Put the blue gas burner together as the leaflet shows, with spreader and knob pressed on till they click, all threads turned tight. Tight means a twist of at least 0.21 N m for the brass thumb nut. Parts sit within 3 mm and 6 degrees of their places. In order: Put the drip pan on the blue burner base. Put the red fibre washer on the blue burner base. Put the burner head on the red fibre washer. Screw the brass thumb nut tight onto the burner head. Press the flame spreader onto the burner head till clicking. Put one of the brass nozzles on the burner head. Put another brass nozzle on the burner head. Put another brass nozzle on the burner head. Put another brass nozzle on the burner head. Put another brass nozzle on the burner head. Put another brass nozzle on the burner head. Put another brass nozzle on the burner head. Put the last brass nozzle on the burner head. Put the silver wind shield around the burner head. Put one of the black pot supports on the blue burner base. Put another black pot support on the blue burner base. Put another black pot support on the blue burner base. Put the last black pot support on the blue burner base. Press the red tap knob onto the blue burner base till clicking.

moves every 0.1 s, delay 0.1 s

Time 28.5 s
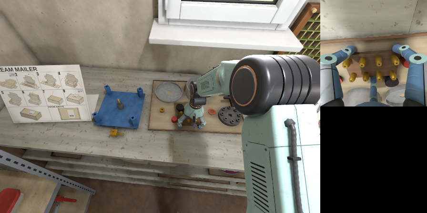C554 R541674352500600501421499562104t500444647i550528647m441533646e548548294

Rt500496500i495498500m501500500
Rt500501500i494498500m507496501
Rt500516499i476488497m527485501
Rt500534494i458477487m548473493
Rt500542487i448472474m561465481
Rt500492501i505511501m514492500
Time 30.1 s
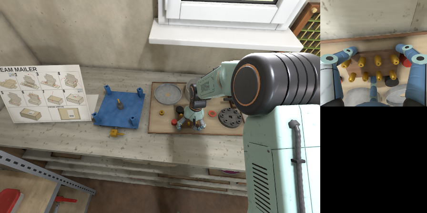C554 R540674346500600501421499561103t500449647i555531646m445531645e547545292

R497499475i485499500m537479495
R498499475i483499501m539478494
R498499475i481500500m540477493
R497499476i479500500m542477492
R497499477i477500500m544477491
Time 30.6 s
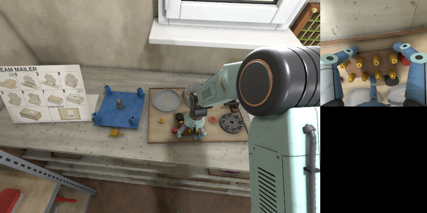C554 R539674336499600501420499560100t500449647i555526646m445530646e547541289

R497499478i476500500m545477491
R498499480i475500499m546476490
R499499485i473501499m546477490
R499499489i472503498
Ri470504498m546478490
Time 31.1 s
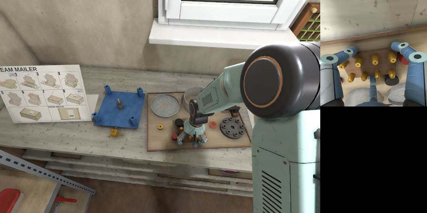C554 R538674328499600501420499560098t500449647i553521646m445529646e546537286

R500499496i470505497
R500499498i469505497
Ri467506497m547478490
Ri466507496
Ri465507496m547479490
Ri465508495
Ri464509495
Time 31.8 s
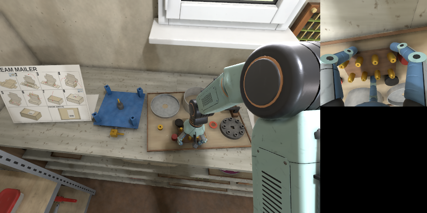C554 R538674328500600500420500560096t500449647i551520646m446531646e546537286

Ri463510495
Ri462510494
Ri461511494
Ri461512493m547478490
Ri460513493
Ri459513492
Ri459514492m547478490
Ri458515492
hold
Ri457514491
hold
hold
Ri457514491
hold
hold
Ri456514491
hold
Ri456513491
hold
Ri456513490
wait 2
Ri456513490
hold
Rt500488500i467522495m538482496
Rt500479500i477529499m531486501
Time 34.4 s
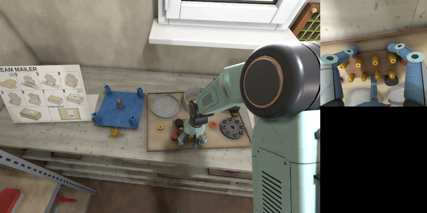C554 R538674328500600500420500559095t500447647i547517646m446532646e546537286

R500500499i481531500m529486502
Ri484532500m528486503
Ri487533498m527485502
Rt500495499i489533497m525486501
Rt500495499i489533495m524486501
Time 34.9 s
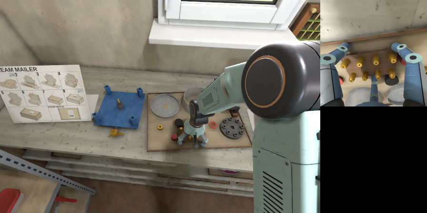C554 R538674328500600501419499559114t500431647i555528650m445534649e546537286

Rt500494498i488531494m522486501
Rt500498499i504504497m518489500
Rt500501500i515489500m515490500
Ri515486501m512492500
Ri511488501m510492500
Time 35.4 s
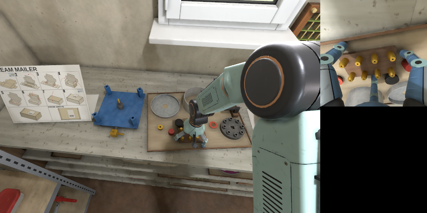C554 R538674329500600501421499561120t500427646i556544647m449532650e546537286

Ri506493500m508493500
Ri503496500m506493500
Rm505494500
Ri501499500m503494500
Rm501495500
Rm500496500
Rm499496499
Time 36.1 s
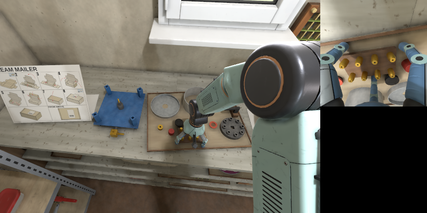C554 R538674329500600501421499561121t500429646i562536647m446532648e546537286

Rm498498499
Rt500498500m497499499
Rm497500499
Rt500497500m497501500
Rm496503500
Rt500496500m497504500
hold
R500499498t500496499m499502499
R500494498
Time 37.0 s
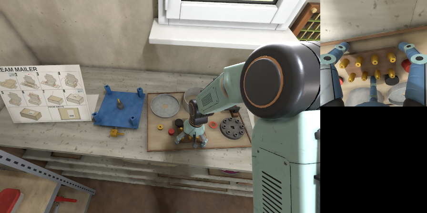C554 R538674328500600500421500561126t500430648i562536647m438535647e546537286

R500486498t500495499
R500476499t500497499
R498469503500503500500t500492500i508505500m492505500
R494463510500508500500t500482493i518510493m482511493
R489462519500514500500t500476488i523513488m477514488
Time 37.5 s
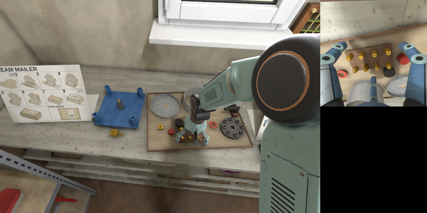C554 R537664329500600501422499563133t500424646i564537647m436536646e546531280

R481467531500518500500m483510489
R476477541499520500500
R473487545499522500500
R472494547500523500500
R472500546501522500500
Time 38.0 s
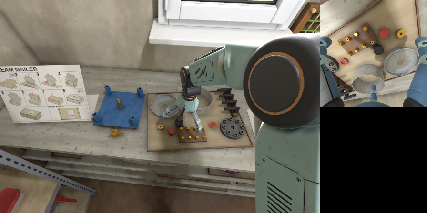C554 R527649346500600500448500585142t500400634i586550636m414550635e542532281

R472505546501522501500
R472510545501522501500
R475516541501521500500
R480524534500518500500
R485528525501514500500
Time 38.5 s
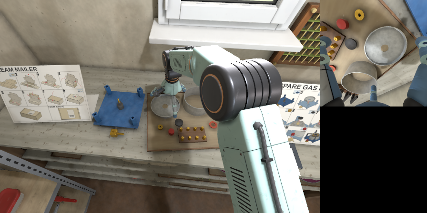C554 R513652371500600499487501599142t500400634i587550635m414550635e534553296

R492528514501510500500
R497524506501506501500
R499517502501503501500
R500510500
R500505500
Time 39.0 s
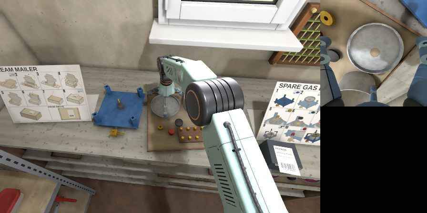C554 R508665378500600499505501600142t500400634i587550635m414550635e530569302

hold
hold
hold
hold
R500503502
R500507504
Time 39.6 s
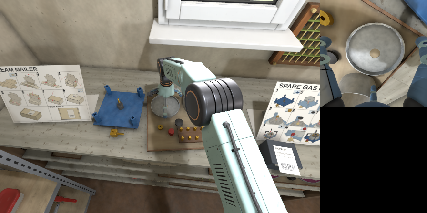C554 R508667379500600500505500600142t500400634i587550635m414550635e530570303

R500512504
R500515502501500499500
R500514501
R500511500t500504503i497498502m503498503
R500508500i496497503m506497504
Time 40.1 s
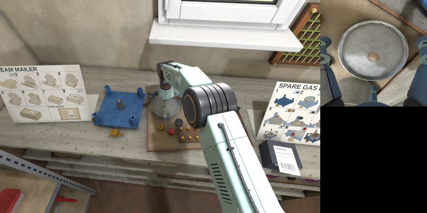C554 R508673380501600500505500600142t500400634i587550635m414550635e530575304

R500504500i498499502m503499503
R500502500t500505502i491495505m508496504
Rt500512506i481489509m517490508
Rt500503502i496498503m503498503
Rt500499501i505503497m495503497
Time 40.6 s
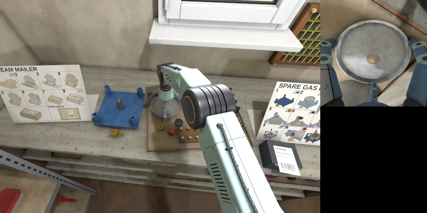C554 R508675380501600501505499600142t500408640i579545641m421546641e530576304

Rt500501501i495498503m505498503
Rt500513506i480489508m520489508
Rt500522508i468482511m531482511
Rt500521507m529483509
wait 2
R500495500i472484508
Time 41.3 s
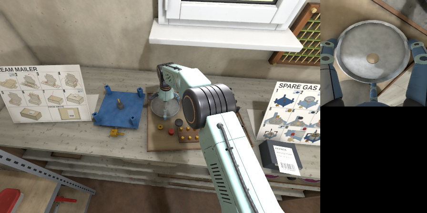C554 R508675380501600501505499600142t500410641i576544642m423544642e530576304

R499488499
R496478497
R492469493
R483463485499500500500
R474461479
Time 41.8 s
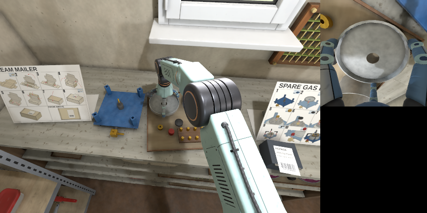C554 R504662376501600500505500600142t500410641i576544642m423544642e528566300

R465461477
R461465479
R459468487
R462473497
R468480504
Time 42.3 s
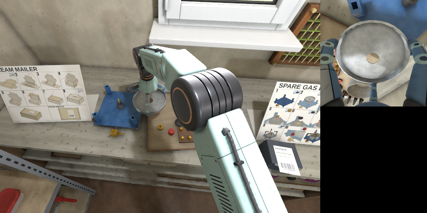C554 R486645368501600500505500600142t500410641i576544642m423544642e521556294

R474486507
R482494506
R490500504
R496502502
hold
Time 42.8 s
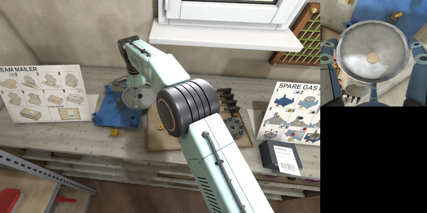C554 R475640371501600500505500600142t500410641i576544642m423544642e514565295

hold
hold
B500502500
B498507500
B497515500
B495523500
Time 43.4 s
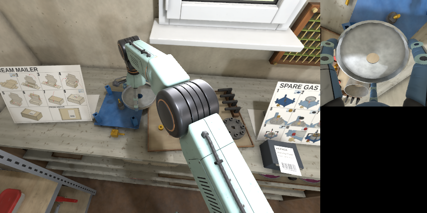C554 R475641371500600500505500600142t500410641i576544642m423544642e514565295

Rt500521507i473485508 B494528500
B494531500
B494531500
B494528500
B495524500
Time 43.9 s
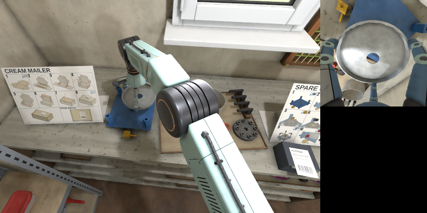C554 R475641371501600500505500600142t500410641i576544642m423544642e514565295

B496518500
B498511500
hold
hold
hold
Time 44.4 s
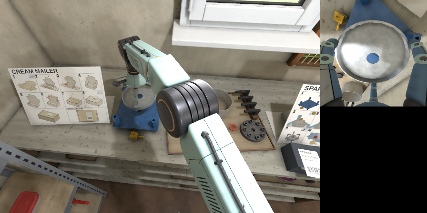C554 R475641371501600500505500600142t500410641i576544642m423544642e514565295

hold
hold
hold
hold
R497502499
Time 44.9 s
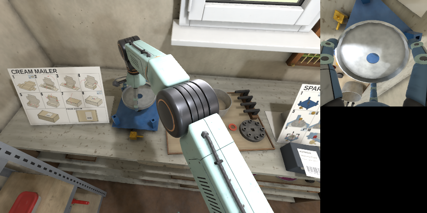C554 R475641371501600500505500600142t500410641i576544642m423544642e514565295

R494505498
R492510497
R491513497500500501500
R495512498
R499509499
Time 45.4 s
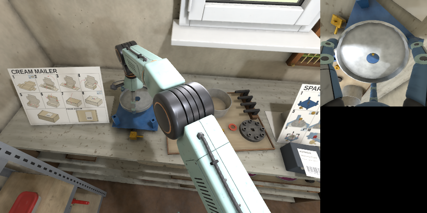C554 R471646370500600500505500600142t500410641i576544642m423544642e512567295

R500504500
R500501500
hold
hold
hold
R500505500
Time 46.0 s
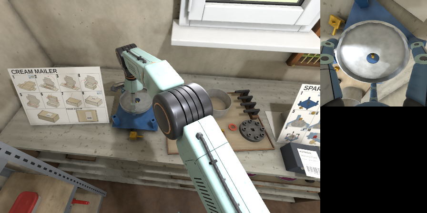C554 R471647370500600500505500600142t500410641i576544642m423544642e512568295

R500512500t499522507i474485508m528483509
R501519500
R501523500
R500520500
R499513500
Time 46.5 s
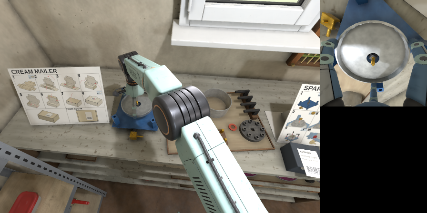C554 R472656370500600500505500600142t500410641i576544642m423544642e512571296

R500506500
hold
hold
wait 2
R500500499
R499501499501500499500
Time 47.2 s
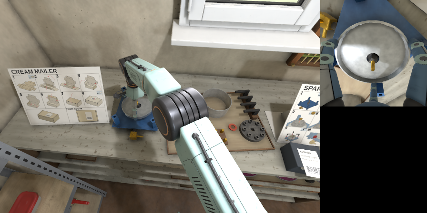C554 R471659370500600500505500600142t500410641i576544642m423544642e511573297

R499503500
R500505500
R501505500
R500504500
R500505500
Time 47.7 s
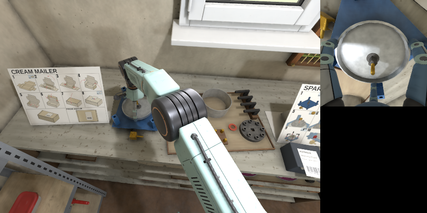C554 R471661370501600501505499600142t500410641i576544642m423544642e511573297

R500505500
R500505500
R500505500
R500505500
R500504500
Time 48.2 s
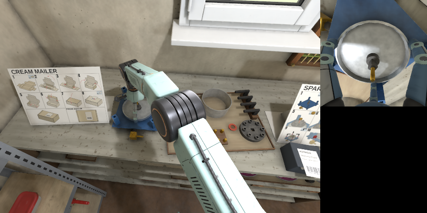C554 R471664370501600501505499600142t500410641i576544642m423544642e511575297

R500504500
R500505500
R500505500
R500505500t499522507i475485508
R500503499
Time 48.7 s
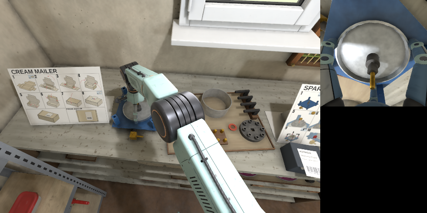C554 R471667370501600501505499600142t500410641i576544642m423544642e510577298

R500501499t499522507m529483509
R500500500t499522507
Rt499522507
Rt499522507
Rt499522507
Rt499522507
Rt499522507
Rt499511504i488493505m514491506
Rt500499500i500500501m500500501
Rt500498499i502501499m498501499
Rt500496497i503502497m497502497
Rt500494495i505503495m495503495
Rt500494496i506504495m494503495
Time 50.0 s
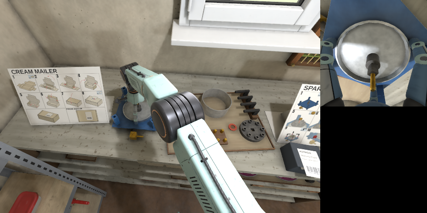C554 R471668370501600501505499600142t500408640i578545641m421546641e510577298

Rt500497498i504502497m496502497
Ri502501499m499501499
R500498500t500501501
R500494500
R500488500
